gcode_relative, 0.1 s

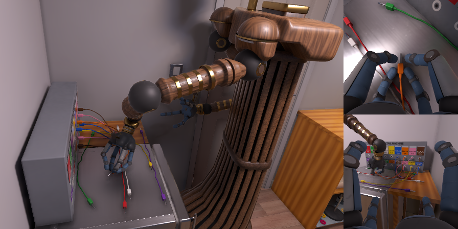R 318 -181 155, 88 45 17, 44 -59 -68, 195, tips 0 -110 179, 109 0 179, 0 109 179, -109 0 179. L 619 236 26, 31 55 -77, 88 13 45, 33, tips 0 27 177, 24 0 177, 1 -26 177, -25 0 177. Base. Camera 485 1170 810, -11 -88 -45, -99 7 10

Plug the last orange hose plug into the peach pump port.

T2 G91 G1 X0.0 Y-0.9 Z-1.0 A0.0 B0.0 C0.0 S19.3
T2 M100 (thumb) 0.0 -2.8 -0.3
T2 M100 (index) -3.0 0.0 0.3
T2 M100 (middle) -0.7 2.9 0.2
T2 M100 (ring) 3.1 0.0 0.4
